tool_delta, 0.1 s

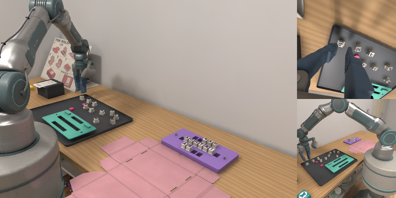R -355 545 1417, 0 100 -2, 75 -1 -66, 26. Base. Camera 1371, 1 38 92, 100 -2 0

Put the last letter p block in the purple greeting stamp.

R500487514501500498500
